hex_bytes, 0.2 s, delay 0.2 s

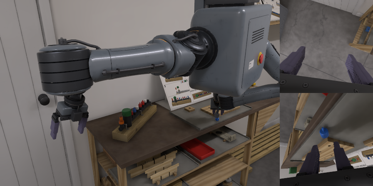R 439 624 1265, 16 78 61, -97 0 25, 34. L -285 423 746, -34 94 8, 73 21 65, 94. Base. Camera 692, -2 36 93, 100 5 0

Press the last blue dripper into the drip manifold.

85780683B7F596980BA21800800800800800800000800800800
